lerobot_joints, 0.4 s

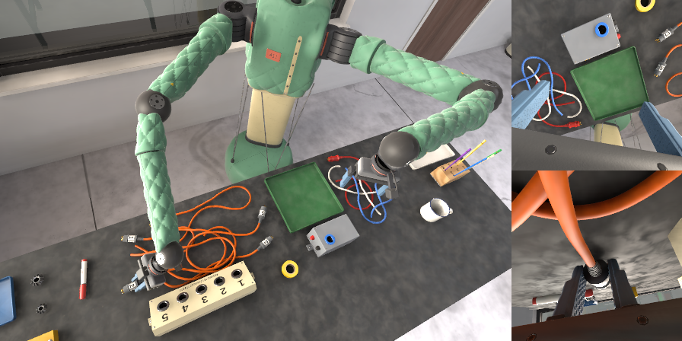R joints 89 21 -120 51 -119 64 -81, 1117 -338 868, 43 -53 -73, 78 63 0, 27. L joints 113 55 -98 103 105 -97 48, 757 320 1244, 0 0 -100, 0 -100 0, 110. Torso joints 704. Camera 1223 -14 1986, -51 0 -86, -18 98 11
{"right_j1.pos": 88.6, "right_j2.pos": 20.7, "right_j3.pos": -119.8, "right_j4.pos": 50.9, "right_j5.pos": -119.3, "right_j6.pos": 63.9, "right_j7.pos": -80.8, "right_grip.pos": 25, "left_j1.pos": 113.4, "left_j2.pos": 54.7, "left_j3.pos": -98.1, "left_j4.pos": 103.0, "left_j5.pos": 105.2, "left_j6.pos": -97.5, "left_j7.pos": 48.3, "left_grip.pos": 100, "t1.pos": 703.6}

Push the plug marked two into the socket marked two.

{"right_j1.pos": 90.6, "right_j2.pos": 23.0, "right_j3.pos": -119.6, "right_j4.pos": 55.2, "right_j5.pos": -120.8, "right_j6.pos": 62.1, "right_j7.pos": -79.7, "right_grip.pos": 0, "left_j1.pos": 113.4, "left_j2.pos": 54.7, "left_j3.pos": -98.1, "left_j4.pos": 103.1, "left_j5.pos": 105.2, "left_j6.pos": -97.5, "left_j7.pos": 48.4, "left_grip.pos": 100, "t1.pos": 703.7}
